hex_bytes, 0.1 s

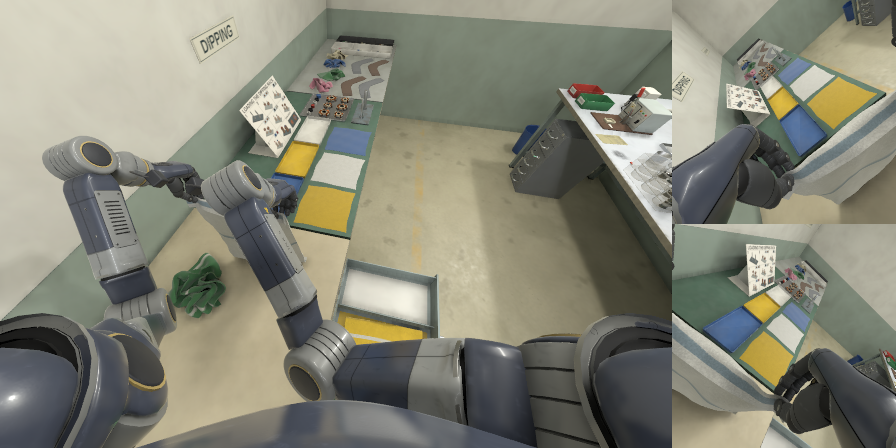R -154 456 359, 0 100 1, 15 -1 99, 2, tips 14 40 123, 21 57 125, 4 56 125, -13 52 122, -28 53 109. L -382 456 413, 0 100 0, -31 0 -95, 0, tips 15 -41 123, 21 -56 125, 4 -55 124, -12 -51 122, -28 -53 109. Base. Head 0 54. Camera 1652, 0 81 58, 100 0 0

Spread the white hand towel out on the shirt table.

7387EE77C7FA80A7CDFFF8008008008008008008008008008008008008008008008CA83077B8067FE7B9FFF800800800800800800800800800800800800800800800800800800800800
